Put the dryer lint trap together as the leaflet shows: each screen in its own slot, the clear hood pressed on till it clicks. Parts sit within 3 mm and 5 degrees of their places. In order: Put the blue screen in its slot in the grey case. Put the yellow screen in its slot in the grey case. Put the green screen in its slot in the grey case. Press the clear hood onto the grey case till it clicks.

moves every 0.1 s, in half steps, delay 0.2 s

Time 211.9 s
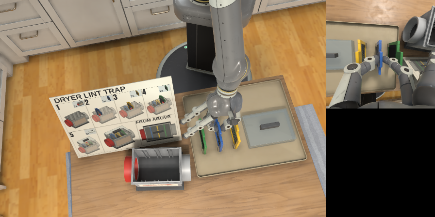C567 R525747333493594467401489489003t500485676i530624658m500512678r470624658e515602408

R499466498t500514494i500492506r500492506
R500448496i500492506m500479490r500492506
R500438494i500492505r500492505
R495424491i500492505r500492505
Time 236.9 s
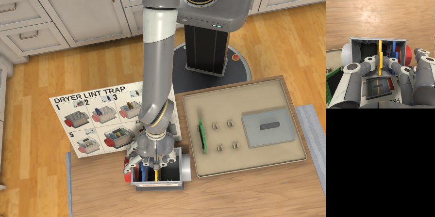C567 R469745302488594468401489503002t500486675i530598675m500512677r470594677e496614394

Rt500507498m500490496
R502496499t500499500m500499500
R502482499t500498500m500501500
R504466500t500498500m500502500
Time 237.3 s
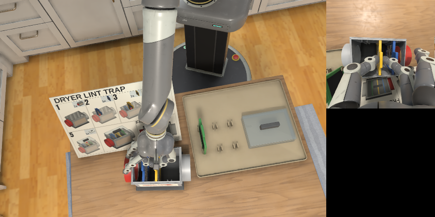C567 R469745302488594468401489503003t500486676i530598675m500513678r470594677e496614394

R515454507500498500500
R531452518500496500500
R554468535500494500500t500499500i500503498r500504498
R575492551503492501500t500498500i500515491m500501500r500517491
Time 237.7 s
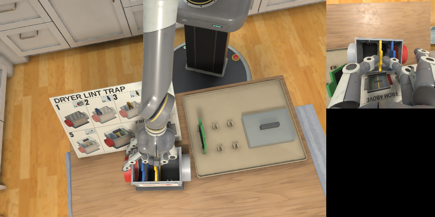C567 R472735304489594468401489501007t500484676i530598675m500514678r470594677e499609400

R583504556503490501500i500520487m500502500r500519489
R583506556500490500500t500498500i500516489r500517489
R580506557500492500500i500512491r500514490
R576508554502494499500i500508493r500511491
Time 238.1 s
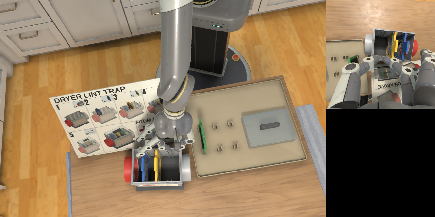C567 R488733316491594467401488495010t500482676i530616664m500516678r470613666e507602410

R566510545504494499500r500507494
R557512538i500503497r500503497
R544510530501498497500r500503497
R530510523501498497500r500505496
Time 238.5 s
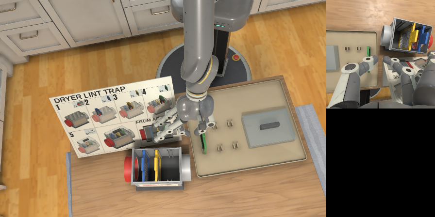C567 R504734328492594467401488491012t500481676i530623658m500516678r470621660e512598416

R516510513
R504508505
R503506501r500501499
R506504498500498500500
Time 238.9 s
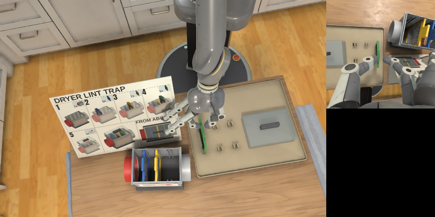C567 R509735332493594467401489490012t500481676i530624657m500516678r470625657e513598418

R506502498
hold
hold
hold
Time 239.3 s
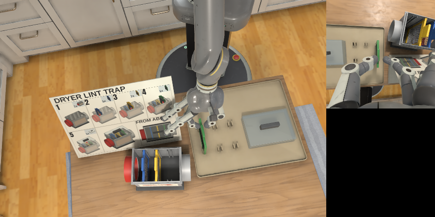C567 R510735332493594467401489489012t500481676i530624657m500516678r470625657e514597419

hold
hold
hold
hold
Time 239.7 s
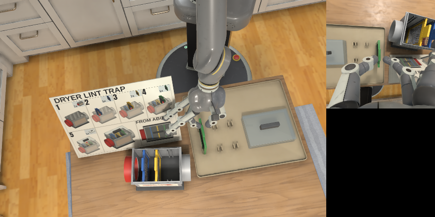C567 R510735332493594467401489489012t500481676i530624657m500516678r470625657e513598418

hold
hold
hold
hold
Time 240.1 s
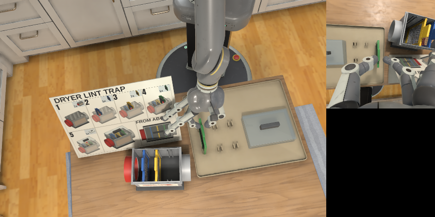C567 R510735332493594467401489489012t500481676i530624657m500516678r470625657e513598418

hold
hold
hold
hold
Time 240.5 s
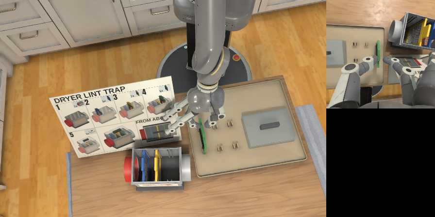C567 R510735332493594467401489489012t500481676i530624657m500516678r470625657e513598418

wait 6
R502522493t500498500m500503500
R500540489
R500548489t500498500
R502546493
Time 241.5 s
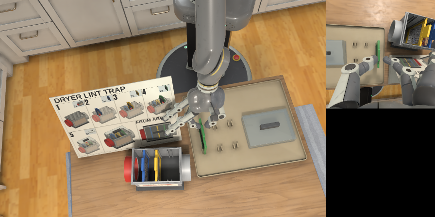C567 R510738332493594467401489489014t500480676i530625657m500518678r470625657e513599414

R499536496
R499524498
R499512498
hold
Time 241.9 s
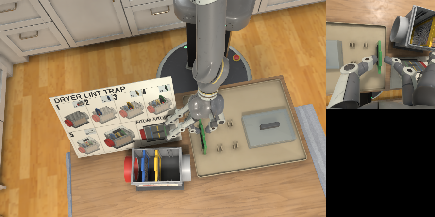C567 R510746331493594467401489489017t500479676i530625657m500519678r470625657e514602408

hold
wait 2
R497502497
R496502495
hold
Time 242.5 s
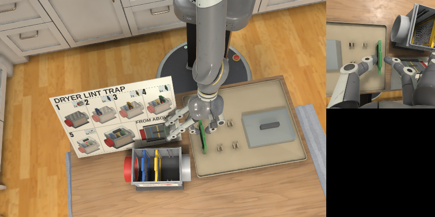C567 R510747331493594467401489489017t500479676i530625657m500519678r470625657e514602408

hold
hold
R499504498t500505500m500496500
hold
Rt500505500m500496500
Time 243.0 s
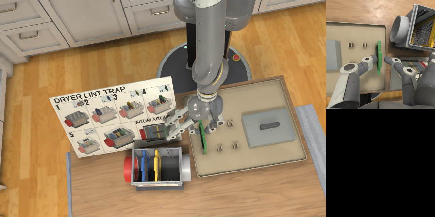C567 R510747330493594467401489489015t500480676i530625657m500519678r470625657e514602408

Rt500505500m500495500
Rt500505500
Rt500505500m500495500
Rt500504498i500498502m500493497r500498502
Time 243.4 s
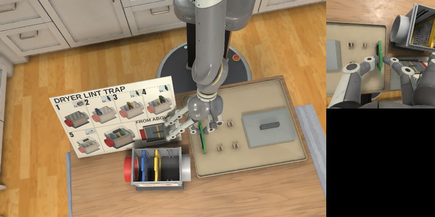C567 R510747331493594467401489489005t500485676i530625657m500514678r470625657e514602408

Rt500509496i500494505m500485493r500494505
Rt500513493i500493506m500478489r500493506
Ri500492506r500492506
R499492498t500514494i500492506m500478490r500492506e499486526
R501474497i500492506r500492506e495478543
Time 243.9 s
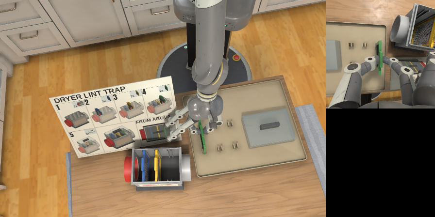C567 R510747331493594467401489489002t500487675i530619662m500512678r470619662e514602408

R499454496i500492505r500492505
R499438496i500492505m500479490r500492505
R501426497i500492505r500492505
R501412497i500492505r500492505
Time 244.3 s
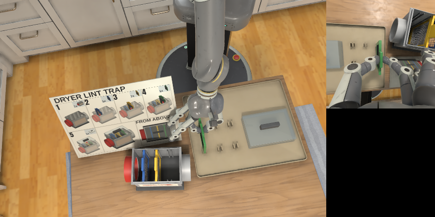C567 R510739330493594467401489489002t500487675i530609669m500512678r470609669e512599415

R495404491i500491504r500493504
R485406482502502499500
R467422463502504499500i500495502
R446446443500506500500
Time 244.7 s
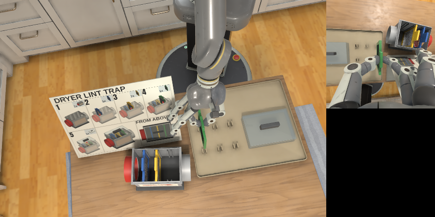C567 R509719330493594466401489489002t500487675i530598675m500512678r470600675e513594429

R431470430500510500500
R427486425500510500500r500498500
R431496430500510500500
R436500439500510500500r500498501
